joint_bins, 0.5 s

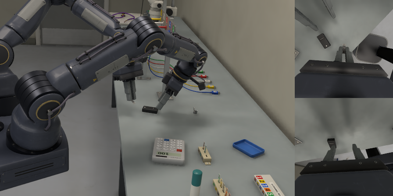R joints 0 61 8 54 -5 84 54, 565 -103 66, -34 33 -88, -69 -72 -1, 55. L joints -2 50 33 93 -40 49 -30, 483 -27 76, 4 -27 -96, -99 -14 0, 9. Torso joints 473. Base. Camera -319 -1181 663, 56 73 -39, 81 -58 7

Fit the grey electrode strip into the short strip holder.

142 81 126 168 102 121 100 128 96 142 132 106 110 183 91 15 127 128 128 128
